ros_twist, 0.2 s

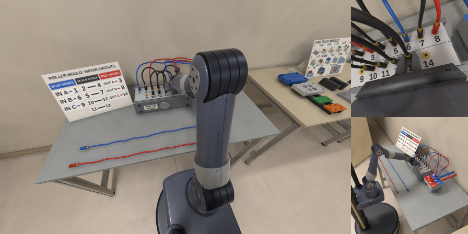R 654 31 939, 71 1 -70, 1 -100 0, 15. Base. Head -11 50. Camera 15 138 1425, 62 -13 -77, -20 -98 0

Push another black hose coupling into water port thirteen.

twist: {linear: {x: -0.001, y: 0.000, z: -0.015}, angular: {x: 0.00, y: 0.00, z: 0.00}}
gripper: {position: 0.000}
cmd_vel: {linear: {x: 0.000, y: 0.000}, angular: {z: 0.00}}
head: {pan: 0.00, tilt: 0.00}
